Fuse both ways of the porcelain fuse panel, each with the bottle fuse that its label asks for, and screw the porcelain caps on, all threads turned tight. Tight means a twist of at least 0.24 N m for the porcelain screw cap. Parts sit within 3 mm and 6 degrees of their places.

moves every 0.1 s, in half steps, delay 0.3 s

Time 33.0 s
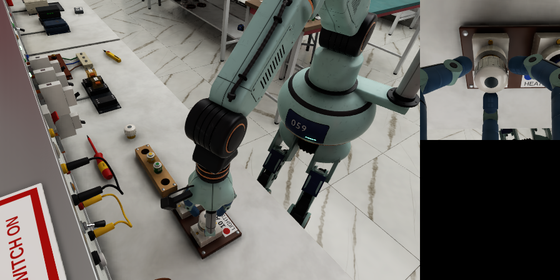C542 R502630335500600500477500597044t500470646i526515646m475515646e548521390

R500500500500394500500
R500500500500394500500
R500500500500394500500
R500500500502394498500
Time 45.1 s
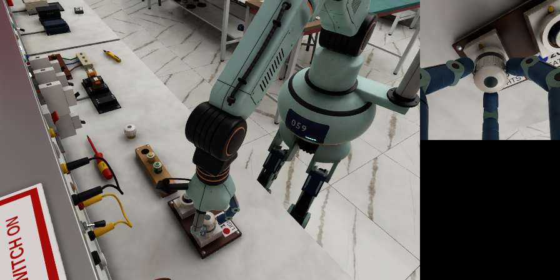C542 R502632335500600500536500593039t500472646i524514647m477515646e548522390

R500500500500390498500
R500500500500392500500
R500500500500392500500
R500500500500392498500
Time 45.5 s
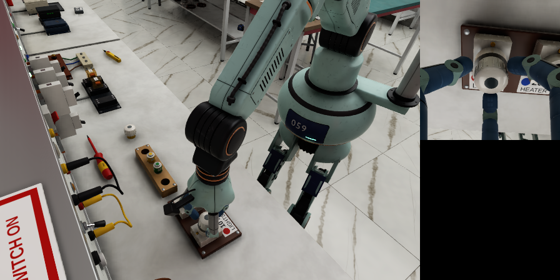C542 R502632335500600500466500594042t500471646i525515647m475515646e548522390

R500500500500390498500
R500500500500390500500
R500500500500390500500
R500500500502390500500
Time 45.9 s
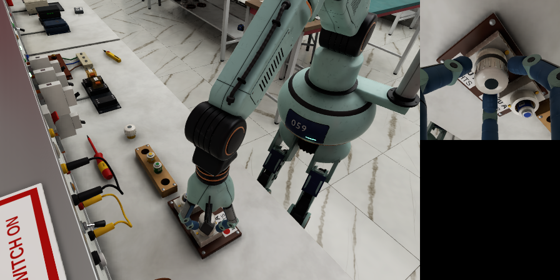C542 R502632335500600500408500539043t500470646i525515647m475514646e548522390

R500500500502392500500
R500500500500392498500
R500500500500392498500
R500500500500392500500
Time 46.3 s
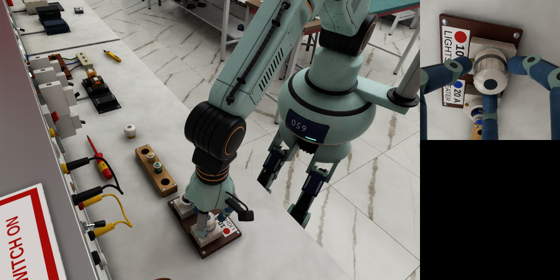C542 R502632335500600500409500458043t500470646i525515647m475514646e548522390

R500500500500390500500
R500500500502392500500
R500500500502392500500
R500500500500390498500
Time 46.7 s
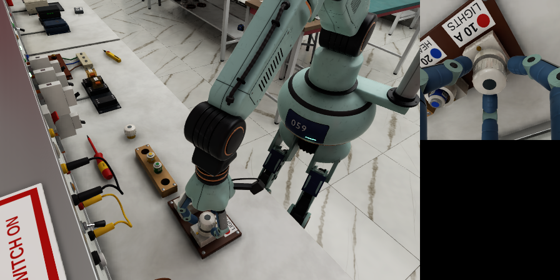C542 R502632335500600500468500405043t500470646i525515647m475514646e548521390

R500500500500390498500
R500500500500390500500
R500500500500396500500t500505500i496497500m504497500
R500500500500414500500t500510500m508495500
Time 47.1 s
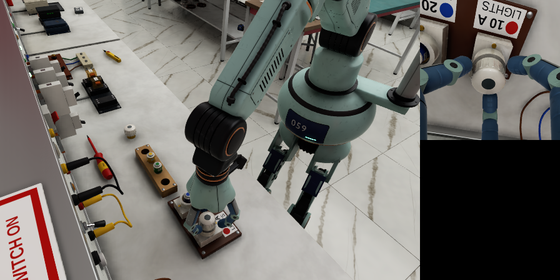C542 R502632335500600500548500412043t500470646i525515647m475514646e548522390

R500500500500438500500t500504500i496498500m504498500
R500500500500466500500t500502500i495498500m504498500
Rt500499500i495498500m500501500
Rt500507498i494496497m507496497
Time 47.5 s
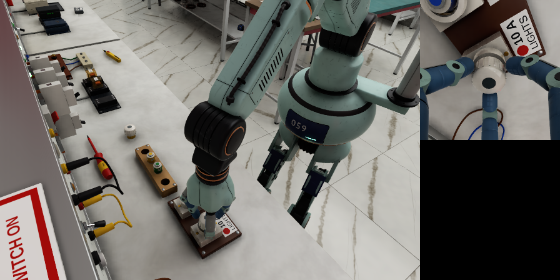C542 R502632335500600500593500465034t500475647i522513647m479512647e548521390

Rt500517493i483490490m519490490
R500500500500502500500t500524488i474485483m528485483
R500500500500512500500t500523488m527485483
R500500500500528500500
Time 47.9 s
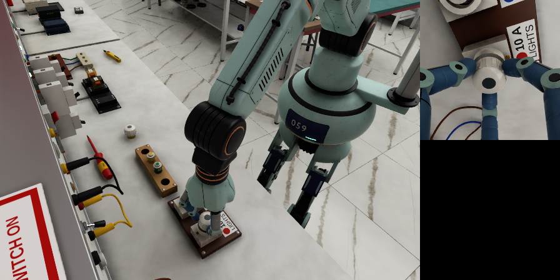C542 R502632335500600500596500474030t500476647i519511646m480511646e548522390

R502498500500556500500t500522489
R502498500500584500500
R502500500500594500500t500523488i473485482m527483481
R502500500500598500500t500526486i469484479m531481478
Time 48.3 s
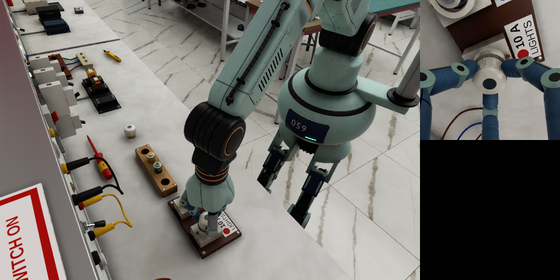C542 R502632335500600500588500452028t500478646i519510646m481511646e548522390

R502498500500598500500t500529484i467482476m533479475
R502498500500598500500t500530483i466481474m535479473
R502498500500598502500
R502498500500598502500
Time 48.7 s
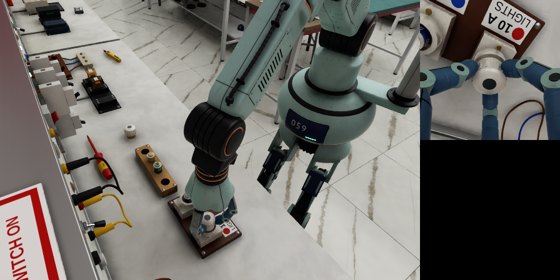C542 R502632335500600500534500406028t500478646i519510645m481511646e548522390

R502498500500598500500
R502498500500600500500
R502498500500598500500
R502498500498598500500
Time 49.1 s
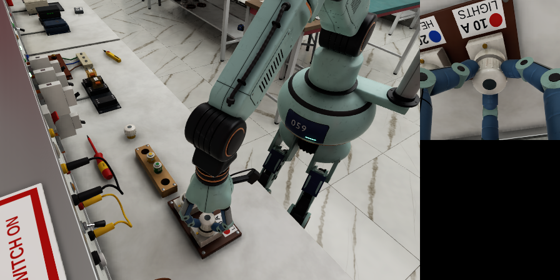C542 R502632335500600500461500408028t500478646i519511645m481511646e548522390

R502498500498598500500
R502498500500598500500
R502498500500598500500i465481474m535477472
R502498500500598502500
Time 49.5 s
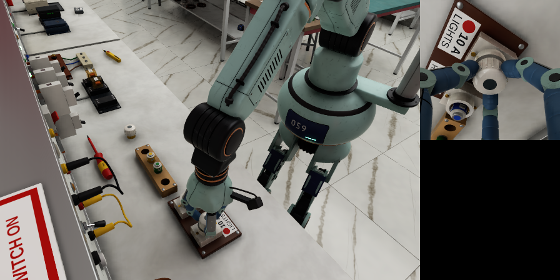C542 R502632335500600500409500458028t500479646i519511645m481512646e548522390

R502498500500600502500
R502498500500596500500
R502498500500584500500
R502498500500570500500
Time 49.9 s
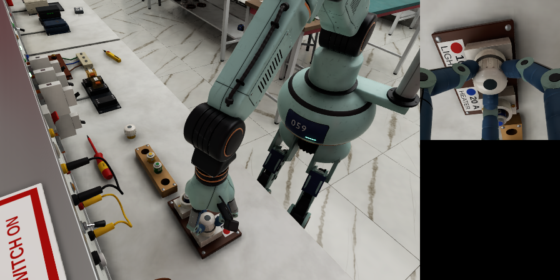C542 R502633335500600500405500531028t500479646i519511646m481512646e548522390

R502498500500552500500
R502498500500538502500
R502498500500530502500
R502498500500528500500
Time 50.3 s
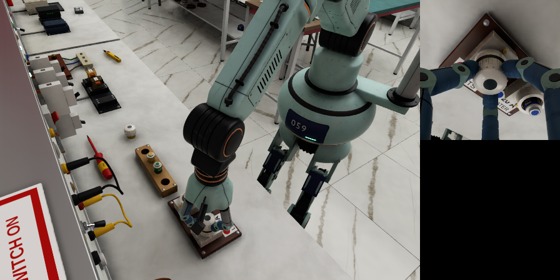C542 R502633335501600500434500575028t500479646i519511646m481512646e548522390

R502498500500530500500
R502498500500530500500
R502498500500528500500
R502498500500528500500
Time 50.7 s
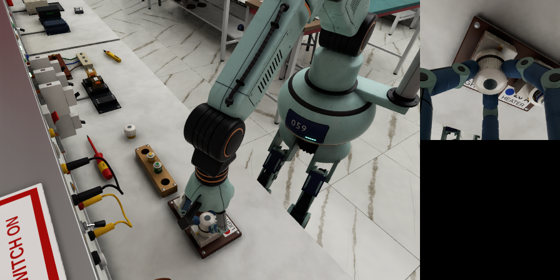C542 R502633335500600500453500588028t500479646i519511646m481512646e548522390

R502498500500530500500
R502498500500530500500i464482473m534476472
R502498500500530500500
R502498500500530500500
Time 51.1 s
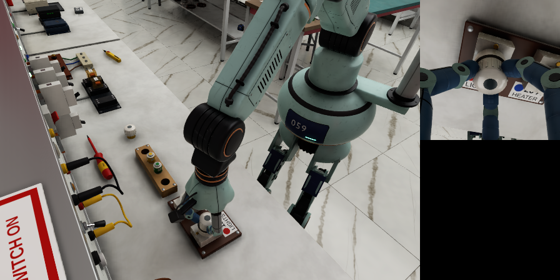C542 R502633335500600500473500596028t500479646i519510646m482512646e548522390

R502498500500530500500
R500498500500530500500i462485473m531474473
R500498498500522500500
R500500498500516500500
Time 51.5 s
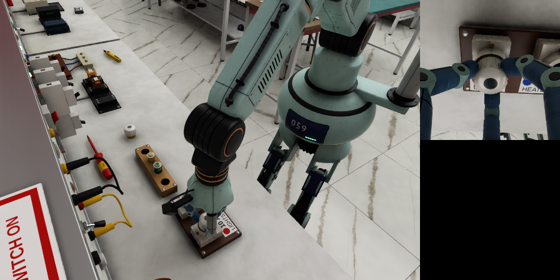C542 R502633335500600500495500600028t500478646i521508646m484513645e548522390

R500500500500500500500i460488472m528472473
hold
Ri459488472m528470473
hold
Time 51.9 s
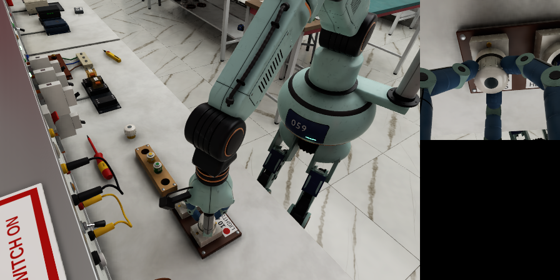C542 R502633335500600499503501600028t500479645i522508646m485514645e548522390

hold
Rt500526485i462486474m529474474
Rt500512495i482493492m514488492
Rt500499500i500500501m499500500
R500500500500500500500t500497500i502501500m498501500
Rt500496500i503503500m496502500
Rt500493500i505505499m491502500
R500500500t500492501i505507500m489502501
Rt500495501i502505501m492500501
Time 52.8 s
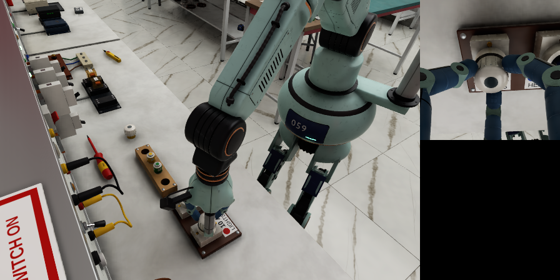C542 R502633335500600499502501600033t500476646i524509647m483515646e548522390

hold
R500494500i499501500
R500486500502500500500
R498472502502490500500
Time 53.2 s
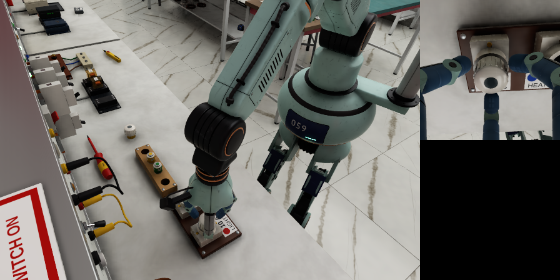C542 R502633335500600499502501600048t500469647i528516647m473517647e548522390

R494456506500474500500
R484452522500454500500
R470454540502436500500
R460466556502424498500
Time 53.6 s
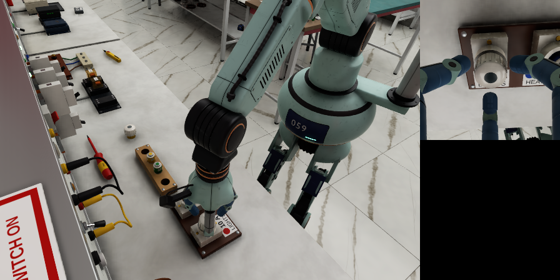C542 R502628335500600500497500600047t500469647i527516646m473516647e549519392

R456478562500422498500
R454486564500422500500
R452492566502422500500
R450496568502422500500
